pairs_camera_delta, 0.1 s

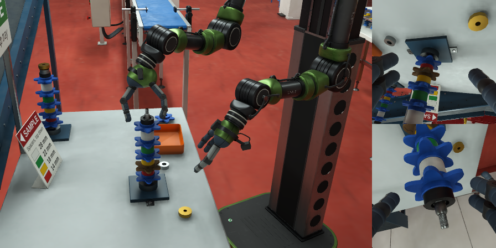R -120 -26 1241, 9 99 -11, 100 -10 -2, 84, tips 0 -51 145, 12 51 147, -12 50 146. L 46 95 1216, -55 62 56, -21 55 -81, 83, tips 0 51 145, 12 -50 147, -12 -49 147. Base. Camera 809, 3 -89 -46

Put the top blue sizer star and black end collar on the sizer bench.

R: position x=+2 y=+21 z=-9 rotation rx=-0.1 ry=+0.0 rz=+0.1 grip=+1 thumb thumb_x=+0 thumb_y=+0 thumb_z=+0 index index_x=+0 index_y=+0 index_z=+0 middle middle_x=+0 middle_y=+0 middle_z=+0 | L: position x=+0 y=+0 z=+0 rotation rx=+0.2 ry=+0.1 rz=+0.0 thumb thumb_x=+0 thumb_y=+0 thumb_z=+0 index index_x=+0 index_y=+0 index_z=+0 middle middle_x=+0 middle_y=+0 middle_z=+0 | base forward=+0 left=+0 turn_left=+0.0
